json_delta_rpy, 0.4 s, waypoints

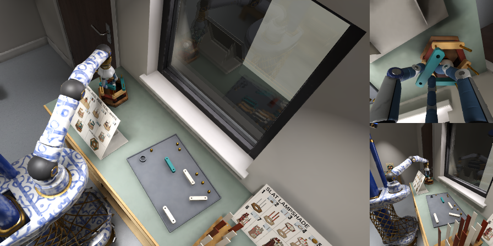R 591 317 179, 0 1 -100, 85 52 0, 21, tips 0 -23 146, 14 9 145, -14 9 145. Base. Camera 57 -612 1423, 47 30 -83, 71 -69 15

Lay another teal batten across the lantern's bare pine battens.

{"arm": {"position": {"x": -3.1, "y": 0.6, "z": -5.9}, "rotation": {"roll": 0.0, "pitch": 0.0, "yaw": -0.5}, "grip": 0.04, "thumb": {"thumb_x": 0.0, "thumb_y": 6.6, "thumb_z": -2.3}, "index": {"index_x": 0.6, "index_y": -3.6, "index_z": -0.4}, "middle": {"middle_x": 0.3, "middle_y": -4.4, "middle_z": -1.0}}}
